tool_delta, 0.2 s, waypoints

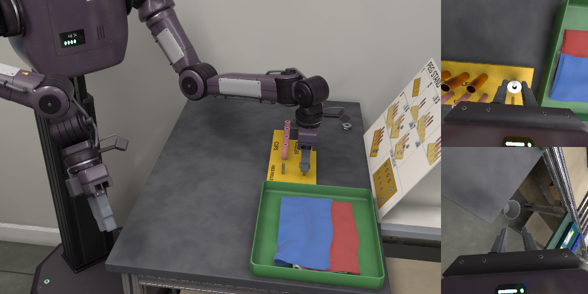R -235 661 811, 33 85 -42, 52 -53 -67, 31. L 219 724 1136, 0 100 1, -17 1 -99, 29. Base. Camera 1604, 0 51 86, 100 1 0

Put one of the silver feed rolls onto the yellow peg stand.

R500500500500500500500 L500500505500500500472
